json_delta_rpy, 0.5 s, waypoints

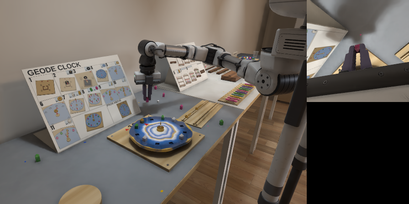R 670 246 89, 2 0 -100, -42 -91 0, 11. Base. Camera -14 777 426, 71 -59 -38, -64 -77 1

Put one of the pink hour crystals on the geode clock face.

{"arm": {"position": {"x": -101.2, "y": 58.3, "z": -5.2}, "rotation": {"roll": -0.1, "pitch": 0.4, "yaw": 7.0}, "grip": 0.00}, "base": {"forward": -0.1, "left": 0.0, "turn_left": 0.0}}
